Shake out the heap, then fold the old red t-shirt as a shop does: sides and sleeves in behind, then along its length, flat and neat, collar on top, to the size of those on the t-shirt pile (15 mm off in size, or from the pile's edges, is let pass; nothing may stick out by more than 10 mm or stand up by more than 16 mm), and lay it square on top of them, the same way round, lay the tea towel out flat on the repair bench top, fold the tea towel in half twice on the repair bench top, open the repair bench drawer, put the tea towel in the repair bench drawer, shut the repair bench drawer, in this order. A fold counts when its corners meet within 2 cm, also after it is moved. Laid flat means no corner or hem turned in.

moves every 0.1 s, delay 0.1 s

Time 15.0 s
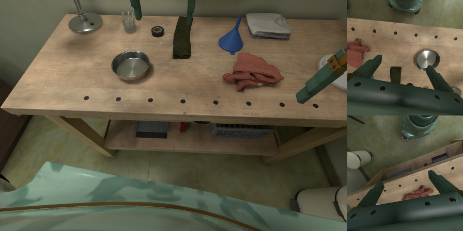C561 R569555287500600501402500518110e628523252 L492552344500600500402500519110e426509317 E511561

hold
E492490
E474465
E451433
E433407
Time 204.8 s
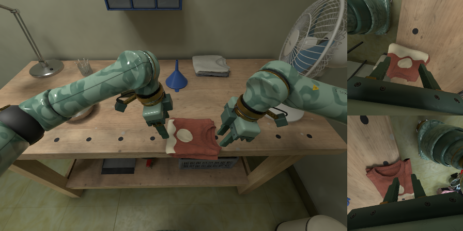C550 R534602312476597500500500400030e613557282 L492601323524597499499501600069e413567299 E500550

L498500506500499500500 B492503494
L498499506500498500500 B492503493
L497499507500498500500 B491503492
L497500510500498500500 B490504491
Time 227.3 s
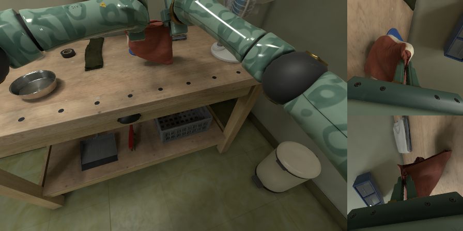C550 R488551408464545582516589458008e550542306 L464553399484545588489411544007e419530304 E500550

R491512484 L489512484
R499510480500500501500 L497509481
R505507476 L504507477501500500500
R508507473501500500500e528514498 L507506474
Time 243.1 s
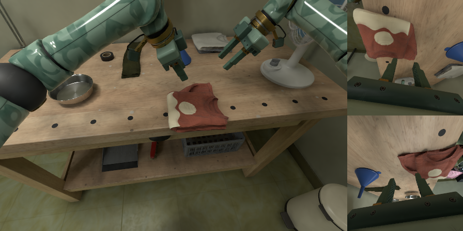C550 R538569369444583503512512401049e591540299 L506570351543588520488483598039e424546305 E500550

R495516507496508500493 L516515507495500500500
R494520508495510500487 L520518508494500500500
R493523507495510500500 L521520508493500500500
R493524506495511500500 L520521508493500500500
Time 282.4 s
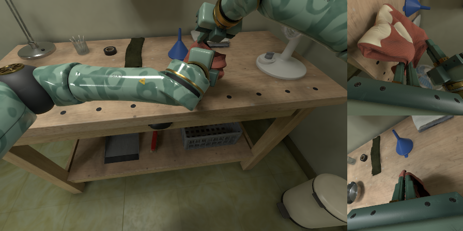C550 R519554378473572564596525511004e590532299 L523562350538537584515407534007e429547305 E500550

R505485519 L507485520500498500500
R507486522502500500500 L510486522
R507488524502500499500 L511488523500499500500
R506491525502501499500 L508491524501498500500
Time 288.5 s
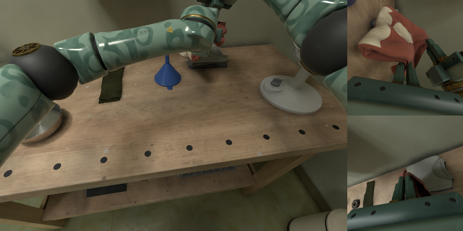C550 R521545409474568568596524513004e559526304 L528553382533538586513407535007e443539305 E500550

B519503500
B518503500
B517502500
B516502500
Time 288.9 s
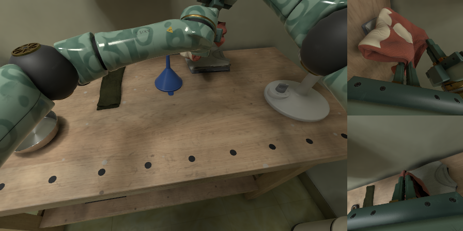C550 R521545409474569568596524513004e559526304 L528553382533538586513407535007e443539305 E500550

B515502500
B514502500
B514502500
B513502500
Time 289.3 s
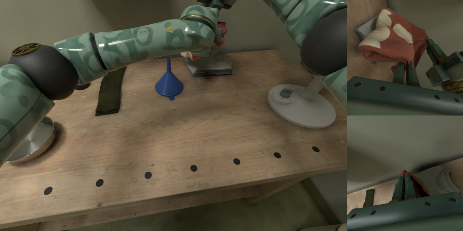C550 R521545409474569568596524513004e559526304 L528553382533538586513407535007e443539305 E500550

B511501500
B509501500
B508501500
B507501500
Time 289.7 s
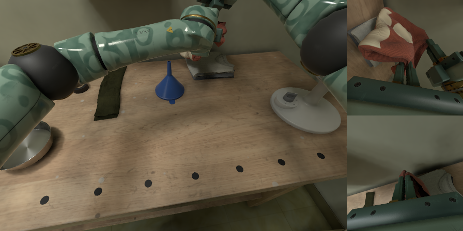C550 R521545409474569568596524513004e558526305 L528553382533538586513407535007e443539305 E500550

B505501500
B504500500
B503500500
hold
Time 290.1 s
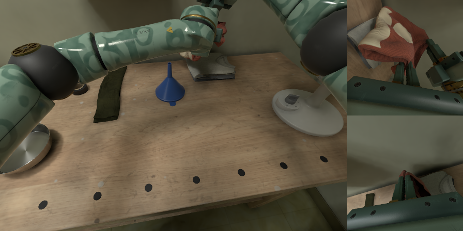C550 R521545409474569568596524513004e559526305 L528553382533538586513407535007e443539306 E500550

hold
hold
hold
hold
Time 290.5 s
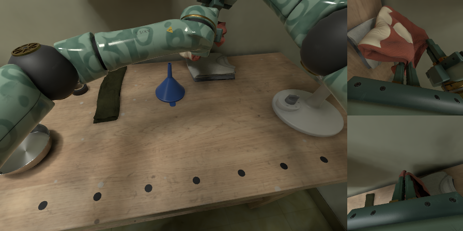C550 R521545409474568568596524513004e559526305 L528553382533538586513407535007e443539306 E500550

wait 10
R500498499 L500498499
R500497499e502501501 Le499501502
Re504505503 L500498499e499505504
Re506508504 Le499508505
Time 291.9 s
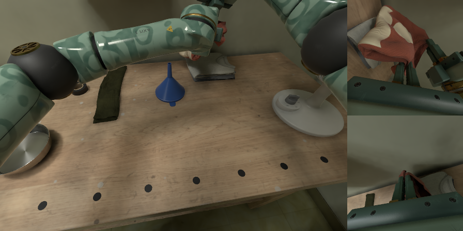C550 R521544409474568568596524513004e559525305 L528552381533538586513407535007e443538306 E500550

Re506508504 Le499508506
R500498499e505508504 Le499508506
R499499499e504508504 L500499499e499508506
R500500500e503506503 L500499499e499506504
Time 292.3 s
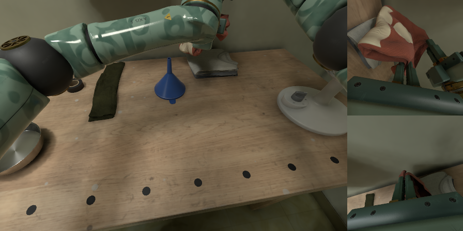C550 R521538406474569568596524513004e561522304 L528546378533538586513407535007e442535305 E500550

Re502503502 L500500499e500504502
hold
hold
hold
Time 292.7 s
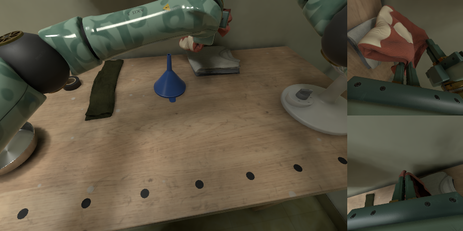C550 R521534404474568568596524513004e562520303 L528543376533538586513407535007e442534305 E500550

hold
hold
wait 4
R502501500 L500501501500500501500
R505503502 L500504503
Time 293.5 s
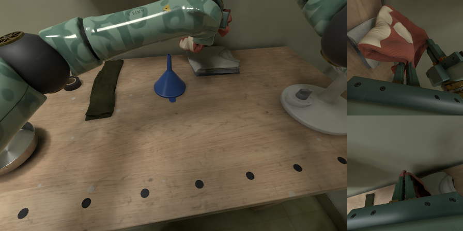C550 R522535404474568568596524513004e562520303 L528543377533538586513407535007e442534305 E500550

R509507505 L501507505500500502500
R511509507500500499500 L501508506500500503500
R512510506 L501509505500500503500
R512510505 L502509503500500503500
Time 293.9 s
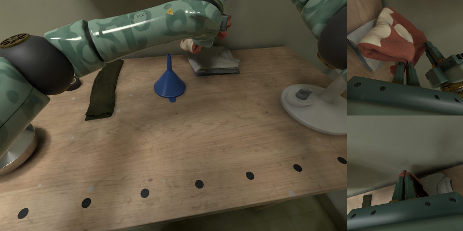C550 R525538407474569568596523513004e561522303 L529546379532539586516408536007e444535305 E500550

R512510504500500499500 L503510502499500503500
R512511502499499499500 L503510501499500503500
R512512501 L503510501500500503500
R512512502499500499500 L504510500500500503500
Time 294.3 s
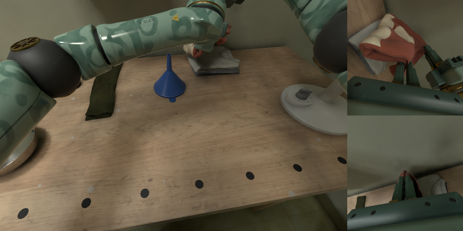C550 R529542408475569568597522514004e562524304 L530550380531541586520409536007e446536304 E500550

R511512502499500499500 L505511500500500503500
R510513501499500499500 L504510501500500503500
R511513500499500499500 L505509500
R511513500499500500500 L506509500500500502500
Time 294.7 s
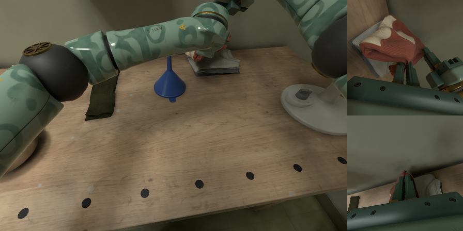C550 R535549410475571566597521514004e563526304 L532555381529543586524410536007e450538304 E500550

R511513500499500500500 L506509500
R511513501 L507509500499500501500
R510513501 L508509500
R509513500499500500500 L508508500500500501500
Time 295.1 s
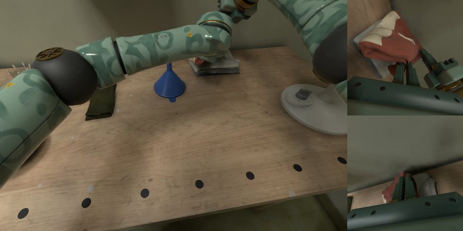C550 R540555410476572565597521513004e566529304 L534560381528544586526411537007e454539303 E500550

R507511500 L508506500
R505507500 L505504500
R503503499 L502502499
hold
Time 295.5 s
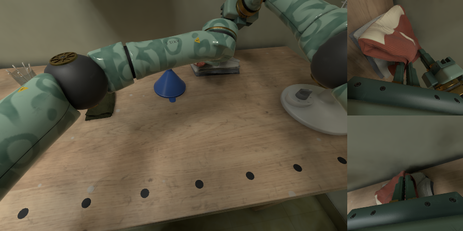C550 R543560411475573564597521513004e566532304 L538563382527544586527411537007e457541302 E500550

hold
hold
hold
R502500500 L502501500
R504503501 L503502500500500499500
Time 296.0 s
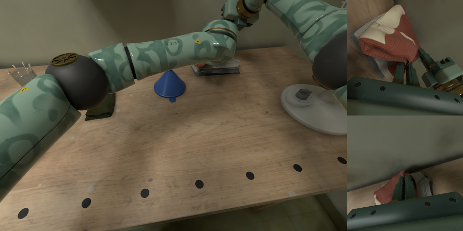C550 R544560411476573564597521513004e567532304 L538563382527544586527411537007e458541302 E500550

R506506501500499500500 L505504501501500498500
R507508501 L506505501501500497500
R507508500 L507506500501500497500
R507508500501500500500 L507506500501500497500
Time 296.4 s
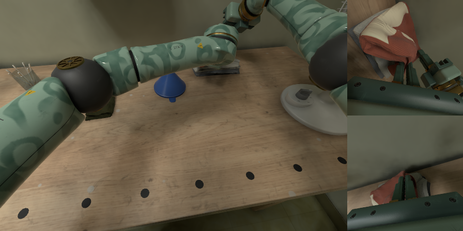C550 R546563411475573564597521514004e566533304 L540565382529543586524410537007e459542302 E500550

R506509501 L506507501500500497500
R506509501 L506507501500500497500
R504509500 L507508500501500497500
R505510499 L507508500501500497500
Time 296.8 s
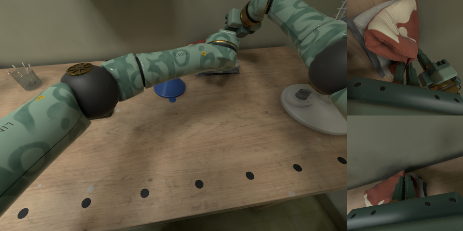C550 R549567412475572565597521514004e568535304 L543568383530541586520409536007e462545301 E500550

R504510499 L507508499501501496500
R504510499 L506508499501500496500
R502508499 L505507500501500497500
R502505499 L504505500500500498500
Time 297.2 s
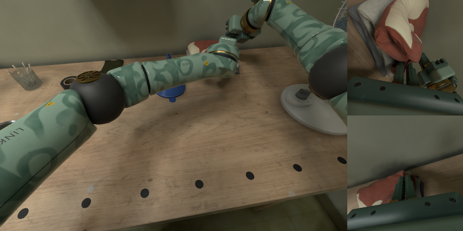C550 R551572412475572565597521514004e570538304 L546572383533538586515408535007e465548299 E500550

R501502499 L502503499
hold
L500499499
hold
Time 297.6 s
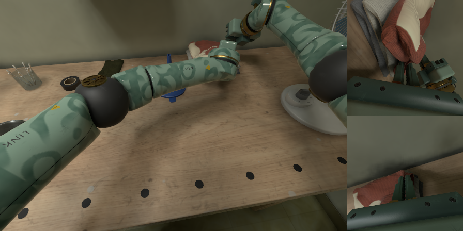C550 R551573412475572565597521514004e570539304 L547574383533538586513407535007e466549299 E500550

hold
R499500500 L501499500
R499501500500500499500 L502500500
R499502499500500498500 L503500500
R499502499500500498500 L502500501
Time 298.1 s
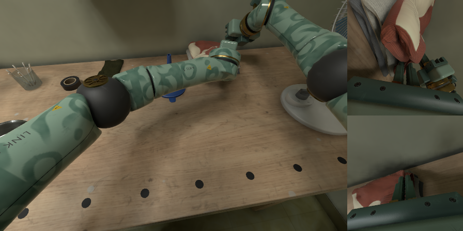C550 R551574412476572565597520514004e569539304 L547574383533538586513407535007e467549298 E500550

R499502500 L502500501
R499502500500500499500 L502500500501500499500
hold
L501499499
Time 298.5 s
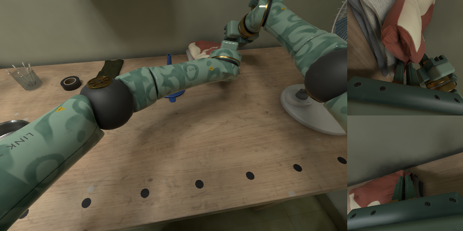C550 R550575412477573565597518514004e569539304 L548574384533537587513407535007e468549298 E500550

hold
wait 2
L501496501500500500510
L501493502500500500526
L501492502
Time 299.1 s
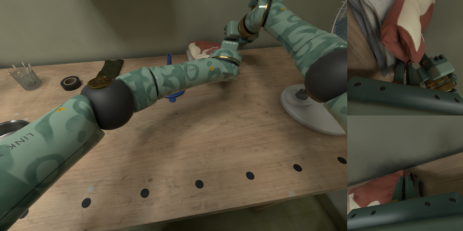C550 R550575412477573565597518514004e569539304 L549574384534537587513407534017e469549298 E500550

L500493502
hold
L500498500
hold
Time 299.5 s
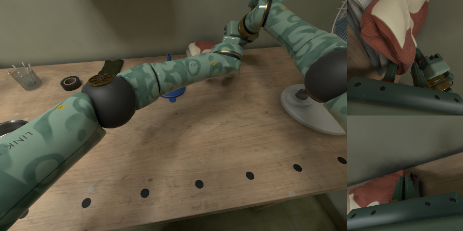C550 R550575412477573565597518514004e569539304 L549571385534537587513407535033e470547297 E500550

hold
L499499497
L497499495
L496500492e489498505
L496500490
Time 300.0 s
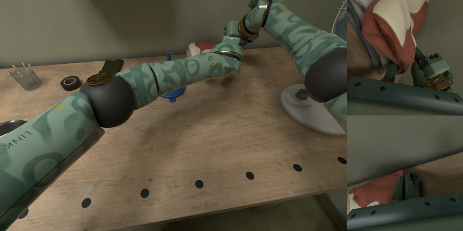C550 R550575412477573565597518514004e569539304 L548571384534537587513407535033e468547298 E500550

L496500488
L497500487
L498498487
L499497486
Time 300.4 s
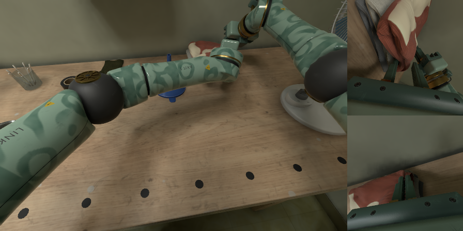C550 R550575412477573565597518514004e569539304 L547572379534537587513407534033e463548300 E500550

L499498487
L500498490
L500499495
hold
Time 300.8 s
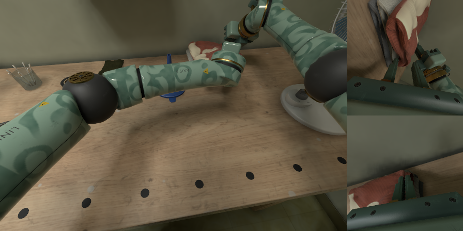C550 R550575412477573565597518514004e569539304 L546571374534537587513407534033e460549301 E500550

hold
hold
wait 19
R502500499
R504500499500500500512
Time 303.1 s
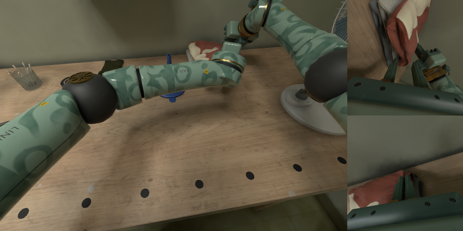C550 R550575412477573565597518514004e569539304 L546571374534537587513407535033e460549301 E500550

R505500500 L500499499
R505499500500500500512
R504499500
R504499500
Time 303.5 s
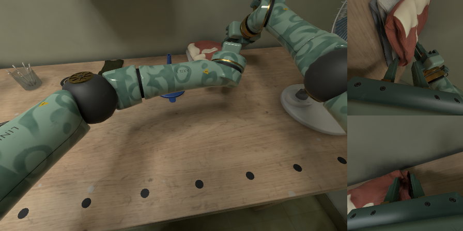C550 R553575412477573565597518514028e568539304 L546571374534537587513407535033e460549301 E500550

hold
hold
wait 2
R501487498 L500492494
R501475497 L500485488
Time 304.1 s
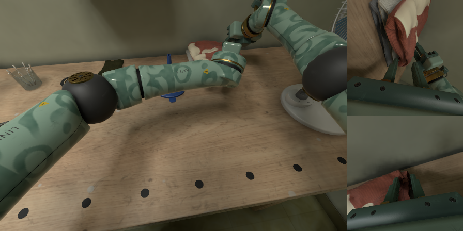C550 R553575413477573565597518514028e567539305 L546571374534537587513407535033e460549301 E500550

R500470495501500499500 L499481486
R498472495501500498500 L499481487
R496473496500500498500 L499480489
R494472496 L498478489
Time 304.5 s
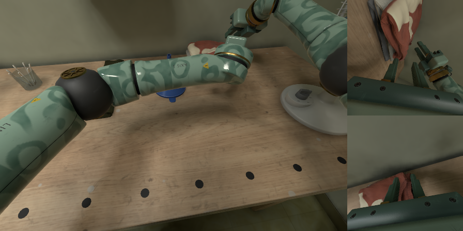C550 R553564411479573565598516514028e573534304 L546564369534537587513407534033e458547302 E500550

R492472496500500498500 L498477488e496488502
R492474496 L499477489
R494484497500500499500 L499486493
hold
